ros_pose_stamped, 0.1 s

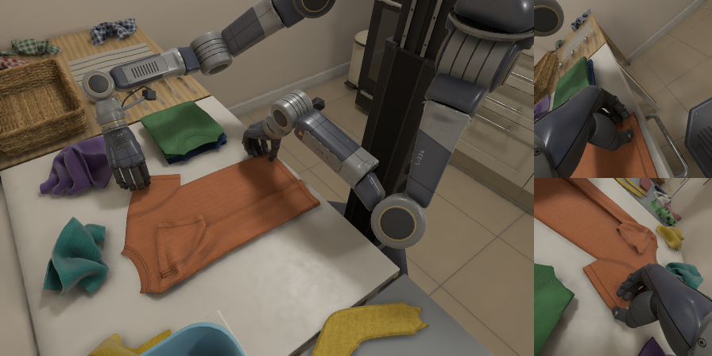R 586 -224 796, 0 0 -100, 9 100 0, 17, tips 15 30 125, 21 63 125, 4 63 125, -13 63 121, -28 65 109. L 274 -123 796, 0 0 -100, 0 100 0, 18, tips 15 -30 124, 21 -63 126, 4 -63 125, -13 -62 122, -28 -65 109. Base. Camera 673 458 1415, -40 -58 -71, -82 57 0
right_pose: {position: {x: 0.5861, y: -0.2237, z: 0.7961}, orientation: {x: -0.044, y: -0.999, z: 0.000, w: 0.001}}
right_gripper: {position: 0.0174}
right_thumb: {thumb_x: 0.0152, thumb_y: 0.0305, thumb_z: 0.1248}
right_index: {index_x: 0.0209, index_y: 0.0630, index_z: 0.1252}
right_middle: {middle_x: 0.0042, middle_y: 0.0627, middle_z: 0.1251}
right_ring: {ring_x: -0.0125, ring_y: 0.0633, ring_z: 0.1214}
right_little: {little_x: -0.0276, little_y: 0.0653, little_z: 0.1089}
left_pose: {position: {x: 0.2736, y: -0.1227, z: 0.7957}, orientation: {x: 0.002, y: -1.000, z: -0.002, w: 0.001}}
left_gripper: {position: 0.0183}
left_thumb: {thumb_x: 0.0146, thumb_y: -0.0296, thumb_z: 0.1244}
left_index: {index_x: 0.0212, index_y: -0.0625, index_z: 0.1256}
left_middle: {middle_x: 0.0040, middle_y: -0.0631, middle_z: 0.1254}
left_ring: {ring_x: -0.0126, ring_y: -0.0621, ring_z: 0.1220}
left_little: {little_x: -0.0276, little_y: -0.0653, little_z: 0.1088}
base: {forward: 0.0000, left: 0.0000, turn_left: 0.000}

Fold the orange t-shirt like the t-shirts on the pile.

right_pose: {position: {x: 0.5857, y: -0.2211, z: 0.7932}, orientation: {x: -0.044, y: -0.999, z: 0.000, w: 0.003}}
right_gripper: {position: 0.0086}
right_thumb: {thumb_x: 0.0152, thumb_y: 0.0364, thumb_z: 0.1243}
right_index: {index_x: 0.0209, index_y: 0.0591, index_z: 0.1252}
right_middle: {middle_x: 0.0042, middle_y: 0.0578, middle_z: 0.1251}
right_ring: {ring_x: -0.0125, ring_y: 0.0584, ring_z: 0.1214}
right_little: {little_x: -0.0276, little_y: 0.0605, little_z: 0.1089}
left_pose: {position: {x: 0.2737, y: -0.1190, z: 0.7933}, orientation: {x: 0.002, y: -1.000, z: -0.002, w: 0.001}}
left_gripper: {position: 0.0092}
left_thumb: {thumb_x: 0.0146, thumb_y: -0.0338, thumb_z: 0.1246}
left_index: {index_x: 0.0212, index_y: -0.0566, index_z: 0.1256}
left_middle: {middle_x: 0.0040, middle_y: -0.0577, middle_z: 0.1255}
left_ring: {ring_x: -0.0126, ring_y: -0.0563, ring_z: 0.1220}
left_little: {little_x: -0.0276, little_y: -0.0614, little_z: 0.1088}
base: {forward: -0.0001, left: 0.0001, turn_left: 0.000}
